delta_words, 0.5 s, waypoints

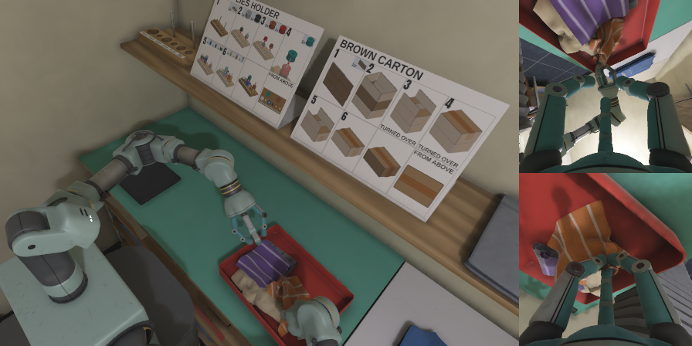R 161 985 375, -8 94 33, -73 17 -66, 4, tips 0 -6 148, 10 6 147, -10 8 149. L 43 833 551, 49 70 -52, 71 3 71, 35, tips 0 26 146, 22 -13 147, -22 -13 147. Base. Camera 1043, 4 71 70, 100 -6 0

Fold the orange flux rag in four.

R right 1 up 24 away 5 open 36t500531478i466480471m536478468 L left 3 up 2 away 4 tipnear 1 tipright 1 close 1t500500500i500500500m500500500 B500500500
